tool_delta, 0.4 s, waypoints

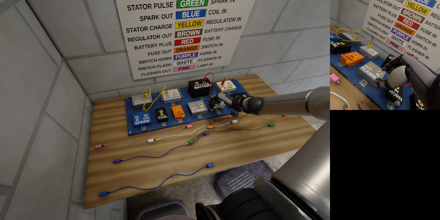R 224 516 434, -49 87 10, -34 -30 89, 14, tips 12 20 104, 13 59 105, 5 36 62, -9 34 55. Base. Head -14 52. Camera 612, 0 78 62, 100 0 0

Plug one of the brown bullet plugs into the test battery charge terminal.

R437441508523532528501t500500500i500500500m500500500r500500500 B500500500
